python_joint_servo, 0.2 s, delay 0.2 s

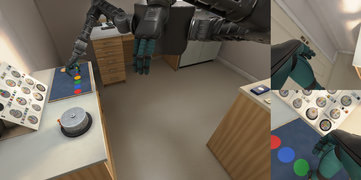R joints 65 127 -103 128 35 -33 76, 265 -596 946, 2 0 -100, 79 -62 2, 42, tips 15 19 124, 24 75 126, 6 75 126, -10 40 66. L joints 113 34 -77 102 79 -97 66, 519 81 1330, 0 0 -100, -100 0 0, 96, tips 15 12 123, 21 -106 124, 4 -106 125, -13 -107 122. Torso joints 406. Base. Camera 868 211 1537, -67 -32 -67, -40 91 -4
right.servo_j([1.136, 2.209, -1.795, 2.235, 0.604, -0.572, 1.325])
right.gripper.move(0.042)
right.move_thumb(0.015, 0.019, 0.124)
right.move_index(0.024, 0.075, 0.126)
right.move_middle(0.006, 0.075, 0.126)
right.move_ring(-0.010, 0.040, 0.066)
left.servo_j([1.965, 0.590, -1.350, 1.780, 1.382, -1.688, 1.156])
left.gripper.move(0.096)
left.move_thumb(0.015, 0.012, 0.123)
left.move_index(0.021, -0.106, 0.124)
left.move_middle(0.004, -0.106, 0.125)
left.move_ring(-0.013, -0.107, 0.122)
torso.move(0.406)
base.move(0.000, 0.000, 0.000)

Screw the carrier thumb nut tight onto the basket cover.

right.servo_j([0.980, 2.327, -1.844, 2.072, 0.665, -0.203, 1.188])
right.move_thumb(0.015, 0.018, 0.124)
right.move_index(0.024, 0.075, 0.125)
right.move_ring(-0.010, 0.040, 0.067)
left.servo_j([1.965, 0.589, -1.351, 1.778, 1.382, -1.688, 1.156])
